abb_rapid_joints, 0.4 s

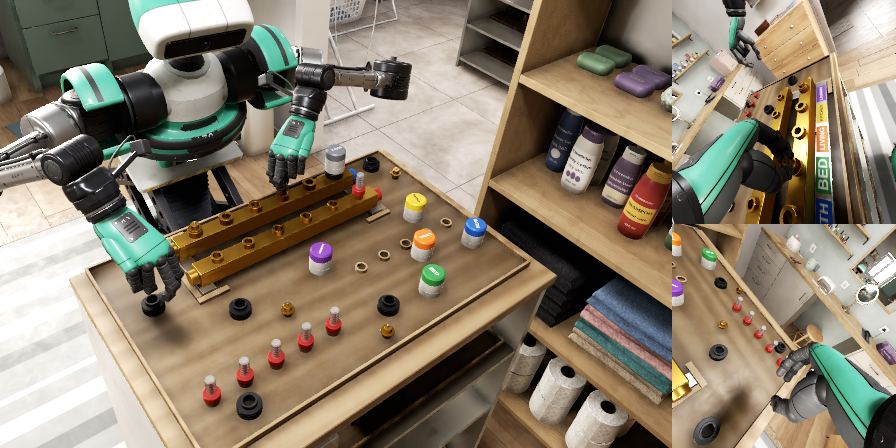R joints 111 67 -66 97 89 -81 11, 580 -299 1022, 0 0 -100, 94 35 0, 28, tips 15 25 124, 24 68 125, 6 68 126, -10 40 66, -21 39 59. L joints 95 58 -56 137 89 -72 20, 397 52 959, 4 -6 -100, -51 86 -8, 6, tips 14 -36 123, 24 -56 124, 6 -59 125, -10 -43 56, -22 -42 51. Torso joints 132. Base. Camera 1216 -487 1707, -57 49 -66, 60 80 6
T_ROB_R: MoveAbsJ [110.7,66.8,-66.1,97.3,88.6,-81.3,10.5], vmax, fine, tool0;
T_ROB_R: g_MoveTo 27.7;
T_ROB_R: Set_thumb [14.9,25.4,124.4];
T_ROB_R: Set_index [23.7,68.3,125.3];
T_ROB_R: Set_middle [6.5,67.8,125.7];
T_ROB_R: Set_ring [-10.1,39.9,65.8];
T_ROB_R: Set_little [-21.2,39.0,59.4];
T_ROB_L: MoveAbsJ [94.7,57.7,-56.0,136.6,89.5,-72.1,20.1], vmax, fine, tool0;
T_ROB_L: g_MoveTo 6.0;
T_ROB_L: Set_thumb [13.6,-36.5,123.0];
T_ROB_L: Set_index [24.1,-55.6,124.2];
T_ROB_L: Set_middle [5.9,-59.2,124.9];
T_ROB_L: Set_ring [-10.0,-43.0,55.7];
T_ROB_L: Set_little [-21.8,-41.5,51.0];
Set_torso [131.7];
Set_base [0.0,0.0,0.0];

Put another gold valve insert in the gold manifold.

T_ROB_R: MoveAbsJ [110.8,66.7,-66.1,97.3,88.6,-81.3,10.5], vmax, fine, tool0;
T_ROB_R: g_MoveTo 27.3;
T_ROB_R: Set_thumb [14.8,25.6,124.4];
T_ROB_R: Set_index [23.7,67.8,125.2];
T_ROB_R: Set_middle [6.5,67.9,125.6];
T_ROB_R: Set_ring [-10.2,39.9,65.6];
T_ROB_R: Set_little [-20.8,39.0,59.3];
T_ROB_L: MoveAbsJ [94.1,57.9,-56.5,136.9,89.0,-71.7,19.9], vmax, fine, tool0;
T_ROB_L: g_MoveTo 0.0;
T_ROB_L: Set_thumb [15.9,-52.5,117.2];
T_ROB_L: Set_index [21.9,-48.0,121.5];
T_ROB_L: Set_middle [6.0,-47.6,119.8];
T_ROB_L: Set_ring [-10.1,-42.9,55.7];
T_ROB_L: Set_little [-21.1,-40.7,51.8];
Set_base [-0.1,0.1,0.0];
